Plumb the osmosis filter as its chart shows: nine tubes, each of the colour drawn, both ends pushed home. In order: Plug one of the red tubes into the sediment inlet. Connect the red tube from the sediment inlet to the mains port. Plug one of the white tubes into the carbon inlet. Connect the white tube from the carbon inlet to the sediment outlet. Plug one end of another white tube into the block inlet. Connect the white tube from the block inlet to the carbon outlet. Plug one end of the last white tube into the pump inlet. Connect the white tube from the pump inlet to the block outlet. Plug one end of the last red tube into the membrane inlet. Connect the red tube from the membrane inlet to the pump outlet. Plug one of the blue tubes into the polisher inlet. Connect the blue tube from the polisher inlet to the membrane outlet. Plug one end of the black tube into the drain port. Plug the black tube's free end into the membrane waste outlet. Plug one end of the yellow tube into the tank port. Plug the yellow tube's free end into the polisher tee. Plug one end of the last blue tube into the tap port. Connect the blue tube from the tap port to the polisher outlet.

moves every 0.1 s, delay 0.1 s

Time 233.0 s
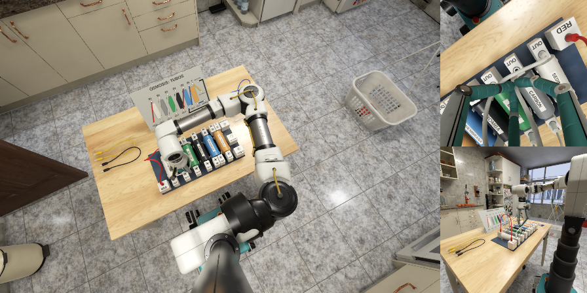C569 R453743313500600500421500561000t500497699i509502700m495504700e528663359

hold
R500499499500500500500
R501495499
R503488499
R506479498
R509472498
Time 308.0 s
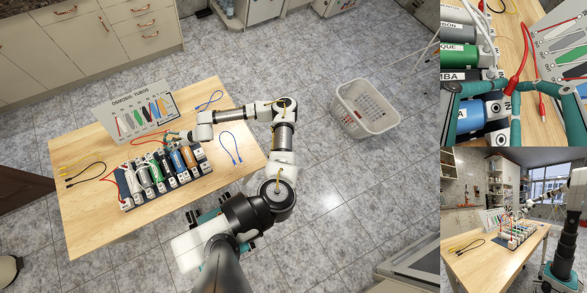C569 R423752352420559510514502599008t500485699i505506696m496507696e564677353

R500502498
R500501498
hold
hold
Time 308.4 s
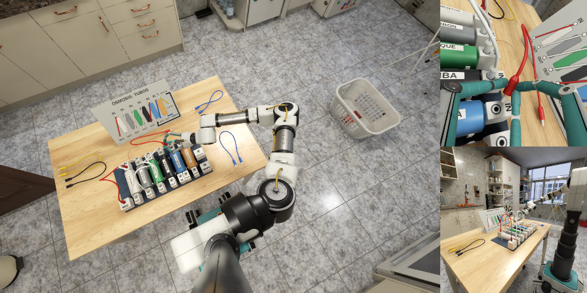C569 R423753352417554511513500599008t500485699i505506696m496507696e566682351

hold
R504504496503499502500t500520493i488485493m513485492
R508509494506499505500t500522492i486484492m515484491
R509513494506500505500t500523492i485483492m516484491
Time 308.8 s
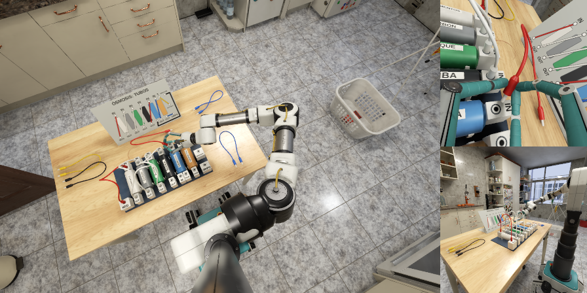C569 R423754352416554511513499599008t500485699i505506696m496507696e567682351

R507512496505500504500i485483491
R502510499
R499509500
R499506499
